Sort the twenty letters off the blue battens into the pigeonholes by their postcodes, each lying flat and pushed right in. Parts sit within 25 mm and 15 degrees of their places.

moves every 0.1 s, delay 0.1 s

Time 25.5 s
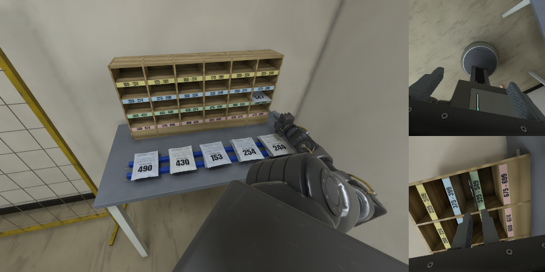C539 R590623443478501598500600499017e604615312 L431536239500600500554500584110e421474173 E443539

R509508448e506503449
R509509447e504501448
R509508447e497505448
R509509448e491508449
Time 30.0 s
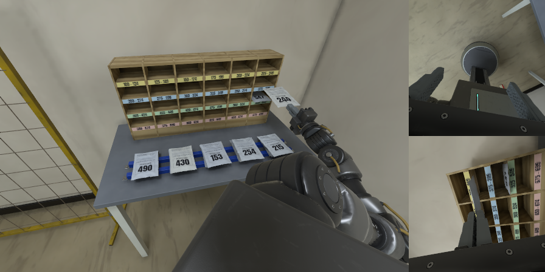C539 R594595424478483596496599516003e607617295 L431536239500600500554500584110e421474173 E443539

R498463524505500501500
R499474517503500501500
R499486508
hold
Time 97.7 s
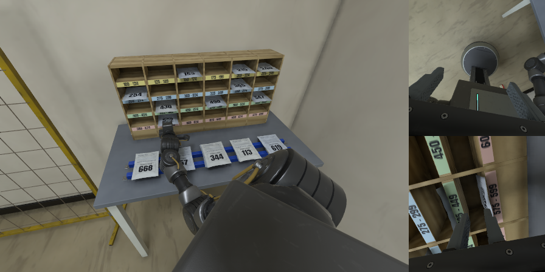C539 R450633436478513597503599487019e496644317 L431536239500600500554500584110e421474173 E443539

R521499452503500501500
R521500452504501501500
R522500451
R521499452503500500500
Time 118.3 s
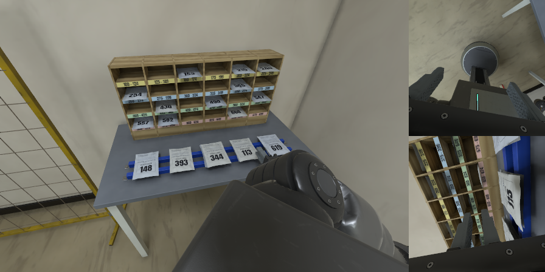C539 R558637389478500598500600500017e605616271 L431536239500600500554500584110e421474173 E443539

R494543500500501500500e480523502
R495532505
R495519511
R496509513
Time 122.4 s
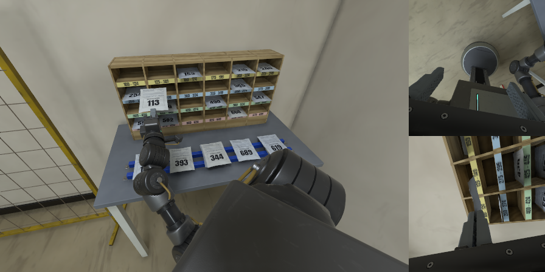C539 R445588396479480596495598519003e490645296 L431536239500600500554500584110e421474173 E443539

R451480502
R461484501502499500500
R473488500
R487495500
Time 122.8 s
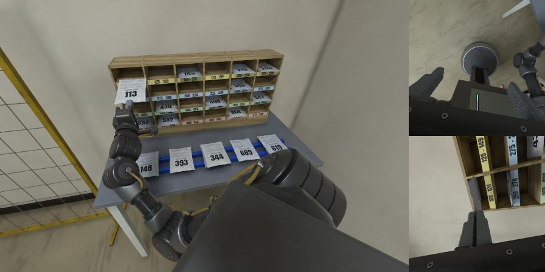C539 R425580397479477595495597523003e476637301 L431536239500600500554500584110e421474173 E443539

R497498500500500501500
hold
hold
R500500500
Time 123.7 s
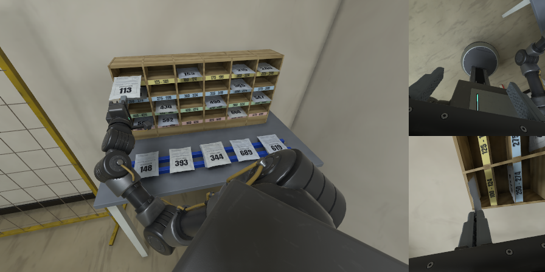C539 R421577401479480596495598519003e471632305 L431536239500600500554500584110e421474173 E443539

R490488546488500497500
R491493546490499498500
R491499545492499499500
R491506542
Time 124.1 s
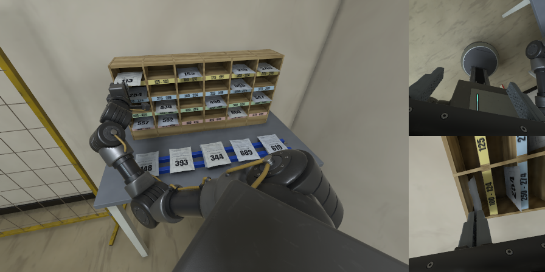C539 R417573419478496598499600504003e462618317 L431536239500600500554500584110e421474173 E443539

R492509538498500499500
R493510530
R495505521
R498502511500499500515
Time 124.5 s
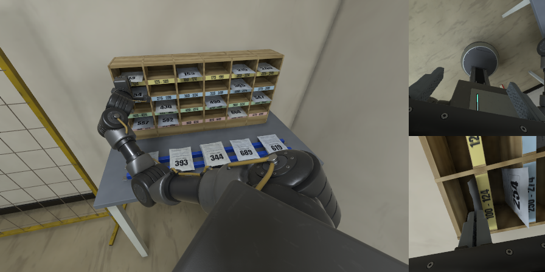C539 R413576435478500598500600500003e461611327 L431536239500600500554500584110e421474173 E443539

R499500504
hold
R500500500
hold
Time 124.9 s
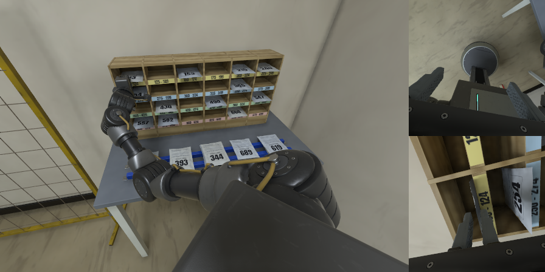C539 R413577438478500597500600500018e461610329 L431536239500600500554500584110e421474173 E443539

hold
hold
hold
R502500492
R504501482e502511490
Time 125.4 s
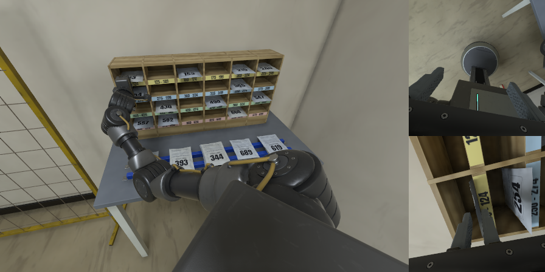C539 R413577438478500597500600500018e461610329 L431536239500600500554500584110e421474173 E443539

R507505468e504520481
R510510459
R512520456500499500500
R513529458500498500500
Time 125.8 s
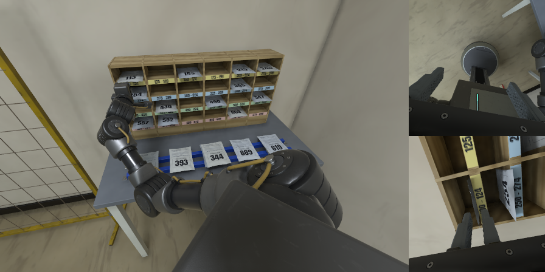C539 R416579424477500597500600500018e463617322 L431536239500600500554500584110e421474173 E443539

R513535459500497500500
R513535461
R513535461501498500500e527531465
R513534460501498500500e535531474
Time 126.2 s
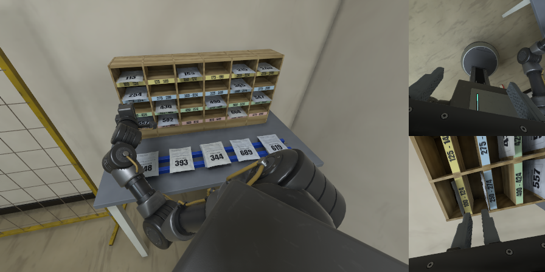C539 R422593407474501596500600500018e471631307 L431536239500600500554500584110e421474173 E443539

R513534459500497500500e539529477
R513535460500497500500e541527481
R513535461500497500500e543524485
R513536460500498500500e543522485
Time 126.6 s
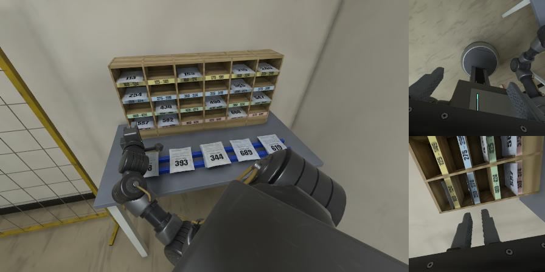C539 R427607391469500595500600500018e486643297 L431536239500600500554500584110e421474173 E443539

R513535460500498500500e540517477
R513535460500497500500e538514470
R512534461e536511468
R511532463500498500500
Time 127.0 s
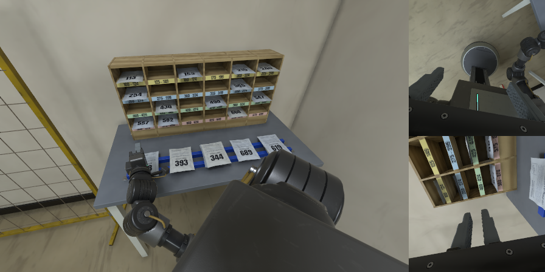C539 R433622374466500594500600500018e503651288 L431536239500600500554500584110e421474173 E443539

R509525471500498500500
R506517481e520504491
R503508491e511502501
Re505501502
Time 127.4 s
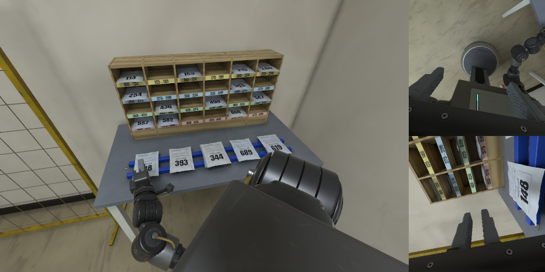C539 R436630364464500593500600500018e514653279 L431536239500600500554500584110e421474174 E443539

hold
hold
hold
R499507500500501500500
R498517500500502500500
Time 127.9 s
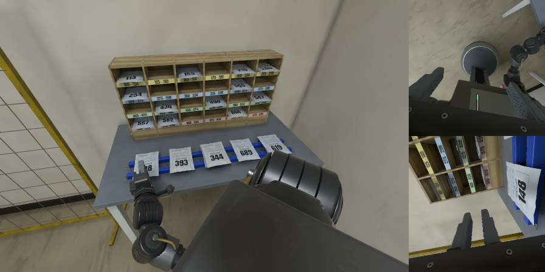C539 R436631364464500593500600500018e515653280 L431536239500600500554500584110e421474173 E443539

R497531500500505500500e498500502
R497541500500507500500e495500505
R496547500500508500500e489499503
R496546501500507500500e485497505
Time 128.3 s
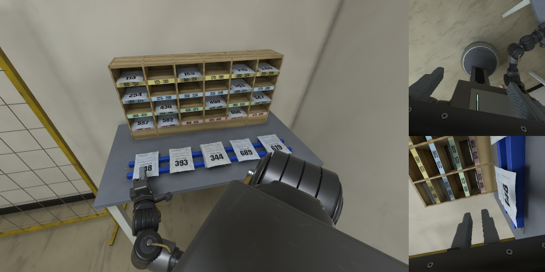C539 R435642364470500595500600500018e513653280 L431536239500600500554500584110e421474173 E443539

R496535506500505500500e485497509
R496521511500503500500e487497510
R497510512499502500500
R498503510
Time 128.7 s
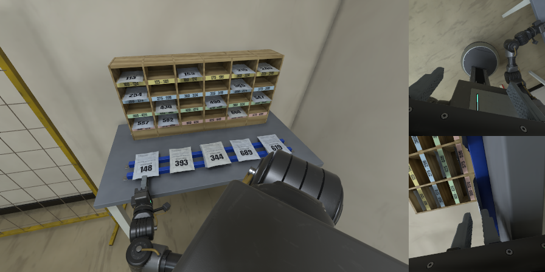C539 R434657366477499597500600501018e508652283 L431536239500600500554500584110e421474173 E443539

R499500506
hold
hold
R500500500500500500483
hold
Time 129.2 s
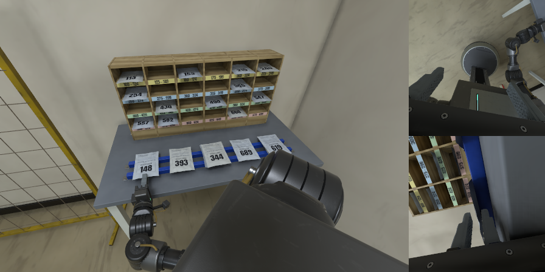C539 R433658369478500598500600500018e506652285 L431536239500600500554500584110e421474173 E443539

hold
hold
hold
hold
R500490499
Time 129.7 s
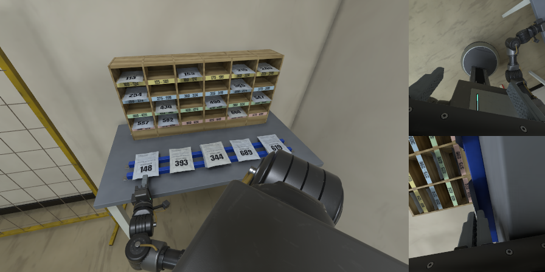C539 R433658369478500598500600500003e506652285 L431536239500600500554500584110e421474173 E443539

R500479499
R501463499
R502451499
R504445504502500500500e496500509
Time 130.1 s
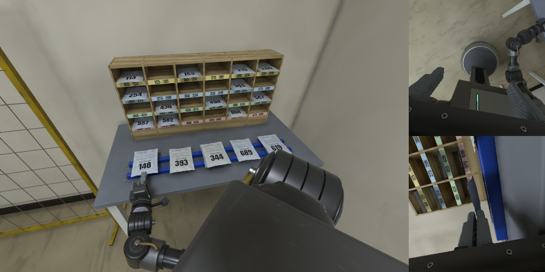C539 R433650368478500598500600499003e507652285 L431536239500600500554500584110e421474173 E443539

R508444511503500501500e496499516
R513448520504500501500e498499522
R517450527505500501500e501499527
R519453531506500501500e503499531
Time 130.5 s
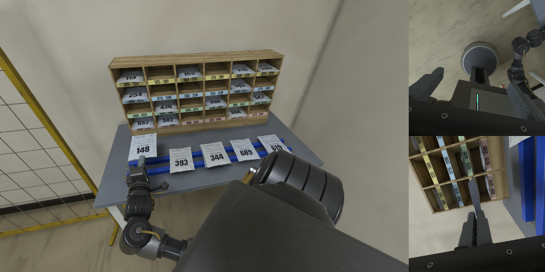C539 R436627372478498597499600502003e505652290 L431536239500600500554500584110e421474173 E443539

R519453532507500502500e502497533
R520453532506501502500e502495535
R520453531506500501500e501494536
R520454531506500501500e502492537
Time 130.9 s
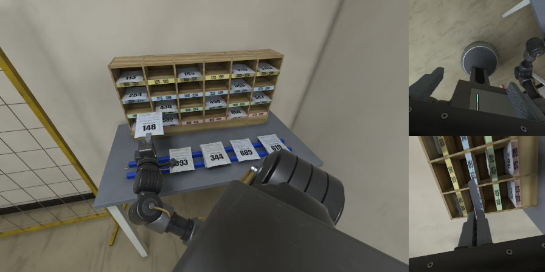C539 R443608385478489597497599511003e506650303 L431536239500600500554500584110e421474173 E443539

R520455531506500501500e502490538
R520453531506500501500e503487540
R518456529506500501500e504487538
R514466522504500501500e504488530
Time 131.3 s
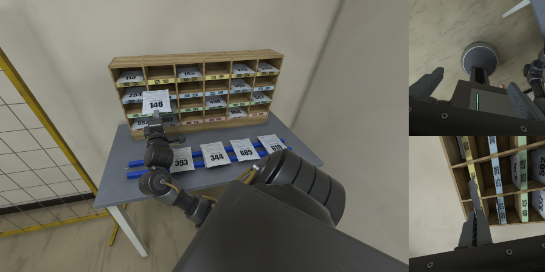C539 R452589398478481596496598518003e507646319 L431536239500600500554500584110e421474173 E443539

R510477515503500501500
R505488507
hold
R500499500
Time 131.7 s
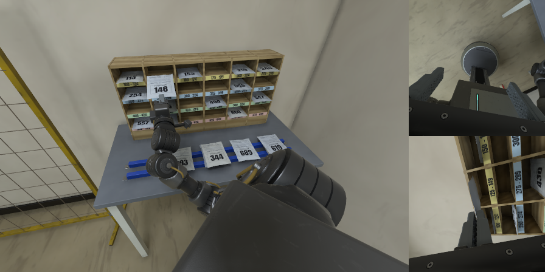C539 R456579405478476595495597523003e508643328 L431536239500600500554500584110e421474173 E443539

hold
R500500500
R500499503499500500500
R498497510497500499500
R495493521494500499500
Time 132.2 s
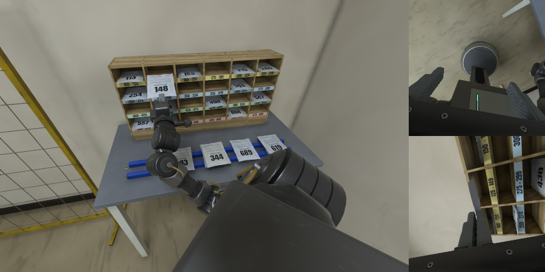C539 R456578406478477595495597523003e508643329 L431536239500600500554500584110e421474173 E443539

R493490532491500498500
R491488541489500497500
R490489545488500497500
R491493546490500498500
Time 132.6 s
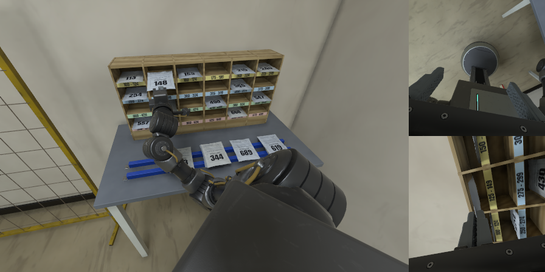C539 R453575418478488597498599512003e500635337 L431536239500600500554500584110e421474173 E443539

R491499545493500499500
R491506543495499499500
R492510539
R494510530
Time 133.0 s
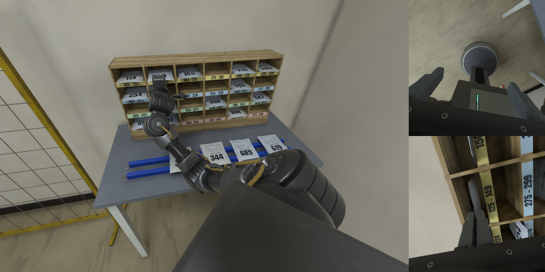C539 R449574437478500598500600500003e496626347 L431536239500600500554500584110e421474173 E443539

R495505520
R497502510501500500514e503497505
R499500503
R500500501500500500500
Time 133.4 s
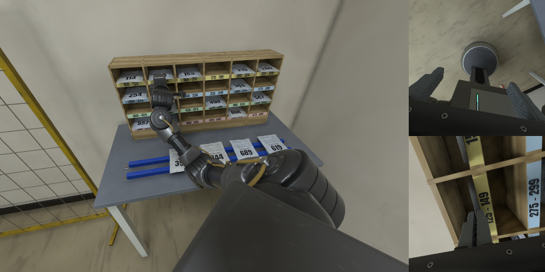C539 R447577446478500598500600500003e497623350 L431536239500600500554500584110e421474173 E443539

hold
R500500500
hold
hold
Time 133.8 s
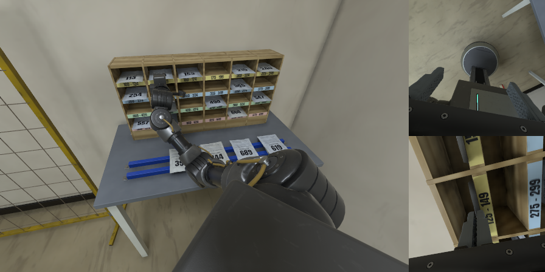C539 R447577446478500598500600500007e497623350 L431536239500600500554500584110e421474173 E443539

hold
hold
hold
R502500491
R504501481
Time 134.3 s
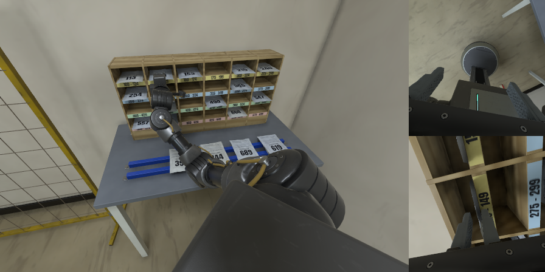C539 R447577446478500598500600500017e497623350 L431536239500600500554500584110e421474173 E443539

R508505468
R512510460
R515521457
R517529459e518528472
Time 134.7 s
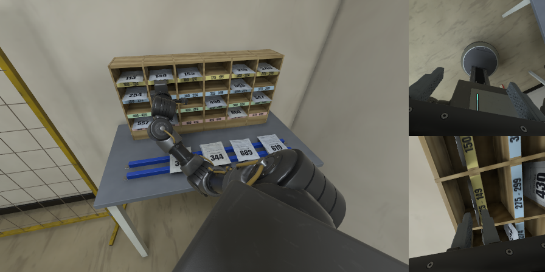C539 R451580432477500597500600500017e499629345 L431536239500600500554500584110e421474173 E443539

R518534460e522529469
R518535461
R518535461
R517534460
